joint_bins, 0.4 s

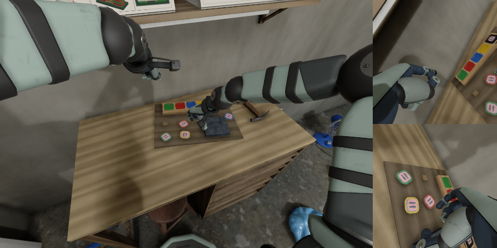R joints 137 21 32 105 20 -8 -38, 538 -110 125, -6 -3 -100, 85 52 -7, 27, tips 13 12 91, 13 66 91, 5 36 63, -9 34 56. L joints 163 -2 33 95 26 -27 4, 540 30 325, 8 -2 -100, -99 9 -9, 0, tips 27 -65 80, 24 -89 104, 5 -34 54, -8 -32 49. Torso joints 681. Base. Head -8 48. Camera 133 -12 592, 66 -9 -74, -14 -99 0

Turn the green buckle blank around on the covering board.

120 140 156 125 154 132 118 85 128 128 128 128 128 128 128 128 128 128 128 128 128 128 128 128 128 128 128 0 128 128 128 128 128 128 128 128 128 128 128 128 127 128 128 128 128 128
